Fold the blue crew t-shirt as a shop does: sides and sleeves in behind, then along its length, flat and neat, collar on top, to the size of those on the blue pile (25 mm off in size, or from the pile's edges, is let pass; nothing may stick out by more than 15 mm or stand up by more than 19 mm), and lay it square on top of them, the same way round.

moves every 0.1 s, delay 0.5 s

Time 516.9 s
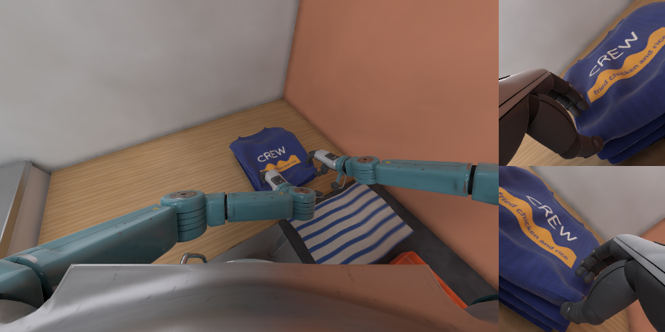C555 R565642349490598519456478587042t515518624i521576625m504575625e618554277 L519639325492598518544520412042t515482624i521424625m504425625e461589283 E500555

R505481498499503500500 L471481495496507500500e465493511
R505481497499503501500 L470482495496507500500e463495507
R506480497500503501500 L468484495496507500500e462495504
R507482496500503500500e509492488 L466488495497507500500e460494501
R507483495500503500500e509495486 L465491495497507499500
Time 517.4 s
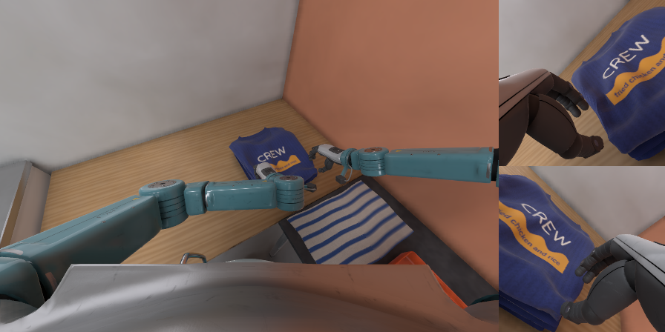C555 R567634348492598516457482589042t515518624i521576625m504575625e619544278 L509629324495599512537513408042t515482624i521424625m504425625e446587290 E500555

R509486492500503501500e509497485 L465494495498507499500
R511489490499503501500e510500482 L465496495498507499500
R512492489499503500500e510502481 L466496496497506500500
R512494488500503500500e510504479 L468496496497506500500
R512495488500503501500e509503480 L470496496498506500500
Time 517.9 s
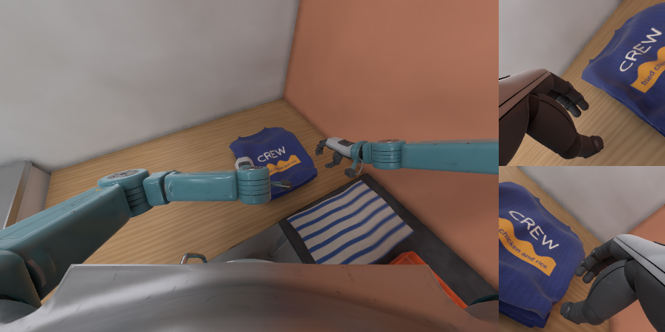C555 R570623346492598516463483591042t515518624i521576625m504575625e623537272 L492620321497600507524507403042t515482624i521424625m504425625e425583291 E500555

R511495489e507503482 L471496496498505499500
R510496490500502500500e506504483 L473497496498505499500
R509497491500502500500e505503485 L476497497499504500500
R509497492499502500500e504502487 L479498497499504500500
R507497493 L482498498499503500500
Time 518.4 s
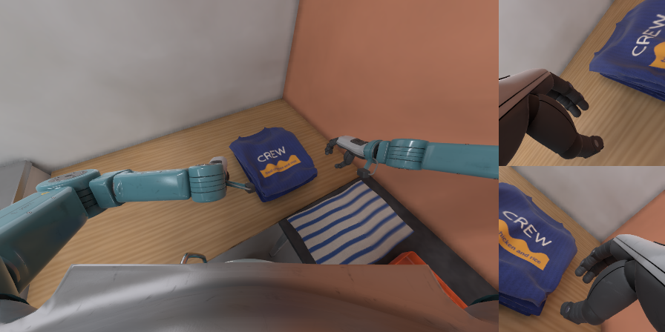C555 R576618340492598516468483593042t515518624i521576625m504575625e629538262 L474618318499600503512503401042t515482624i521424625m504425625e403578286 E500555

R504498495500501500500 L489499499499502500500
L496499500
hold
L500500500
R499500502t500498500i500502500m500502500 L500500501t500502500i500498500m500498500
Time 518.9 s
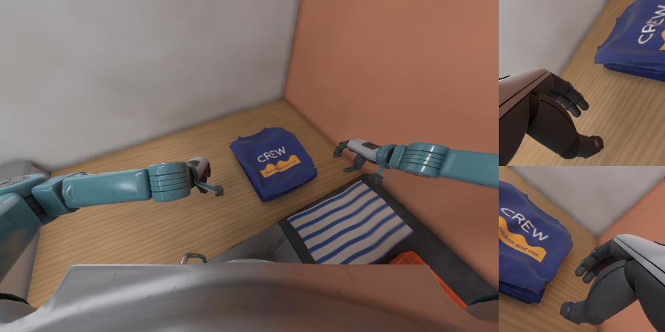C555 R581616336492599515471483594042t515518624i521576625m504575625e631539254 L462616316500600501504501400042t515482624i521424625m504425625e389572279 E500555

R496498507 L504498506500498500500
R493496514499499500500 L508496512500497500500i500499500
R490494519499498500500 L511495517501496500500
R487493522499498499500 L512493520501495500500
R485492525500498499500 L514492523501494500500
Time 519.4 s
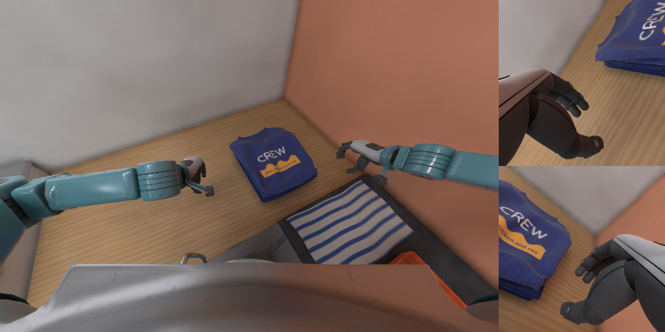C555 R581616335492598515472483594042t515518624i521576625m504575625e631539253 L460616316500600500503500400042t515482624i521424625m504425625e388571278 E500555

R483492527500498499500 L515492525501494501500
R482491530499497499500 L517491526502494501500
R482490532499497499500 L518490528502493500500
R481489533499497499500 L518490529502493500500e527495519
R480489533499497499500 L518490529502493500500e528493519
